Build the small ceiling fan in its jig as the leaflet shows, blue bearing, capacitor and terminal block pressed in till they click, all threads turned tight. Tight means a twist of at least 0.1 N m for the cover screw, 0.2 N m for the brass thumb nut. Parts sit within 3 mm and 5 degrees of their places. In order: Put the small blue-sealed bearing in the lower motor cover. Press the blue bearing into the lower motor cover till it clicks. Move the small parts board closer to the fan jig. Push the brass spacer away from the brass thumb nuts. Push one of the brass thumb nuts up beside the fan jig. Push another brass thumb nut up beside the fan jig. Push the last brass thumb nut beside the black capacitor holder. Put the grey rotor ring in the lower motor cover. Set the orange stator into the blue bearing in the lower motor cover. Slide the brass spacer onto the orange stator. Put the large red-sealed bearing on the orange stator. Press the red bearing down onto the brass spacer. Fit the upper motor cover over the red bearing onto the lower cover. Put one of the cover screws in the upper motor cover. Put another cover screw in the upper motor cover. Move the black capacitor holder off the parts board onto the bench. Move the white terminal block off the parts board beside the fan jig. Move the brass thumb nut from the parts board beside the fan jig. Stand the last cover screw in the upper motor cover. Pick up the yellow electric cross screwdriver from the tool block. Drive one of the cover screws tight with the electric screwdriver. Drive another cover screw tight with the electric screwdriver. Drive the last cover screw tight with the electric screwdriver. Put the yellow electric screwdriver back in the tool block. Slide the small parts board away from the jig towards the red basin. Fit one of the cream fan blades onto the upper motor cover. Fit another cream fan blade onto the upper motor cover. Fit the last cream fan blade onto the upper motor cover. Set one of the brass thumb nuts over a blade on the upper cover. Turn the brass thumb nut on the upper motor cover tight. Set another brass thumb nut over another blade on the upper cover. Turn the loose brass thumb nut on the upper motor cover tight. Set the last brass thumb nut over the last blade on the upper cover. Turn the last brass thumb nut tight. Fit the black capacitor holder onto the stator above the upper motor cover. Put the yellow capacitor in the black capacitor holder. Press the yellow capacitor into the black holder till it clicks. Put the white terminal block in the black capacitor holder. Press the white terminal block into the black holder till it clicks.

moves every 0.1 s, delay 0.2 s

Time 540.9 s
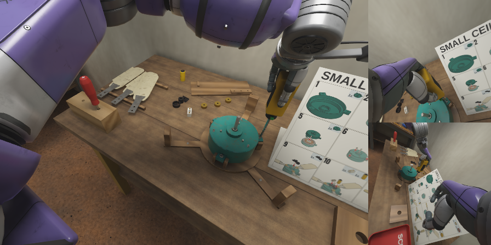C548 R615546260500600500467500595016t517525606i517569608m506544574r490540566e608535178 L557571334507600497453501412036t516481625i521430625m504430625r488435622e467513325 E532547

L500505500500545500500e487516504
L500505500500544500500e497522504
L500505500500543499500e506530504
L500504500500547500500e517540502
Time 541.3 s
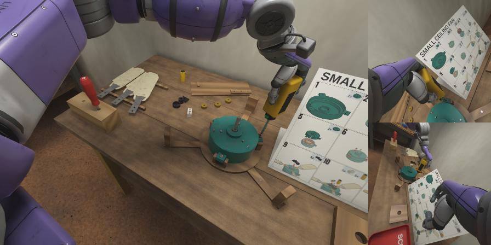C548 R615546260500600500468500595016t517525606i517569608m506544574r490540566e608535178 L557571333504600494407501463036t516481625i522430625m505430625r488434622e458519327 E532547

L499505500500550500500e532536499
L499505499499555500500e544523493
L500505499499556500500e557508486
L500505499499550500500t502470492m500509497r500502499e560499481
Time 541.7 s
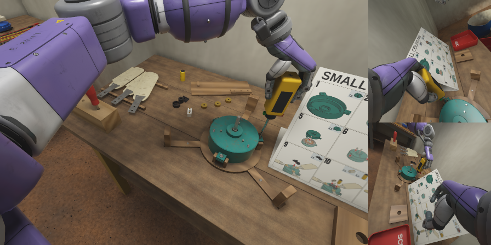C548 R615545260500600500468500595016t517525606i517569608m506544574r490540566e608535178 L557571333499600493404501527036t516481625i522430625m505430625r488434622e464532327 E532547

L500505499500540500500e555492479
L500504499500525500500
hold
hold
